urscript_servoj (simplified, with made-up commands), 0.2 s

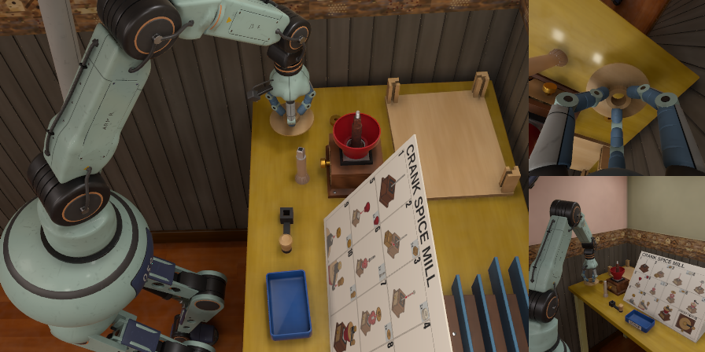R joints -42 22 102 -9 49 -49, 344 324 883, -1 0 -100, -12 99 0, 30, tips 0 -21 146, 21 13 146, -20 12 146. Torso joints 184. Base. Camera 484 -588 1925, -14 57 -81, 99 12 -8
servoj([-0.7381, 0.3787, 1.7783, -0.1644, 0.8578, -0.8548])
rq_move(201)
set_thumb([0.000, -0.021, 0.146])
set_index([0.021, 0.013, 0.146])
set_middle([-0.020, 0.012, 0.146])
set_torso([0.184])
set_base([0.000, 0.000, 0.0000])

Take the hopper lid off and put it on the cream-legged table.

servoj([-0.7345, 0.4285, 1.8072, -0.1737, 0.7770, -0.8419])
rq_move(227)
set_thumb([0.000, -0.009, 0.140])
set_index([0.005, 0.002, 0.138])
set_middle([-0.004, 0.004, 0.139])
